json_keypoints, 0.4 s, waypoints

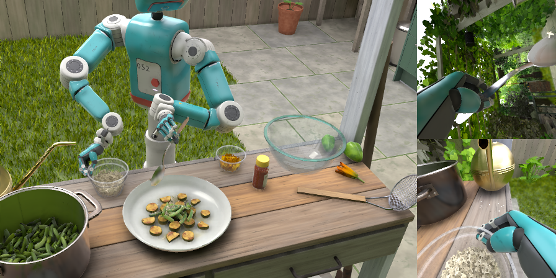R 432 19 64, 64 52 -56, 52 -83 -17, 0, tips 10 27 81, 14 33 83, 2 32 82, -9 29 80, -18 30 72. L 358 254 213, 34 88 -34, -82 10 -56, 0, tips 8 -31 78, 13 -25 74, 3 -22 51, -7 -26 68, -13 -25 36. Camera 1240 726 919, -76 -33 -57, -43 90 6
{"right": {"points": [354.9, -43.7, 131.9, 426.8, 27.1, 66.0, 437.2, 10.4, 62.6], "thumb": [10.1, 27.1, 81.1], "index": [14.0, 33.1, 82.8], "middle": [2.1, 32.0, 82.1], "ring": [-8.9, 29.3, 80.4], "little": [-17.6, 29.9, 72.4]}, "left": {"points": [317.2, 149.3, 254.2, 349.4, 255.4, 207.2, 365.9, 253.5, 218.4], "thumb": [7.7, -30.9, 78.2], "index": [13.1, -25.2, 73.6], "middle": [3.1, -22.5, 50.5], "ring": [-7.1, -26.4, 67.8], "little": [-13.5, -24.8, 35.8]}}

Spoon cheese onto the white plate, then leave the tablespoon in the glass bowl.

{"right": {"points": [355.1, -43.4, 131.2, 426.9, 27.4, 65.4, 437.4, 10.7, 62.0], "thumb": [15.9, 60.0, 55.1], "index": [11.0, 5.1, 60.8], "middle": [3.6, 23.9, 77.1], "ring": [-7.5, 25.7, 78.5], "little": [-17.5, 29.8, 72.6]}, "left": {"points": [361.6, 170.4, 303.8, 386.2, 244.8, 212.4, 404.0, 247.0, 221.2], "thumb": [15.4, -51.0, 66.4], "index": [11.4, -14.0, 62.9], "middle": [3.7, -21.8, 57.8], "ring": [-8.1, -19.9, 59.9]}}
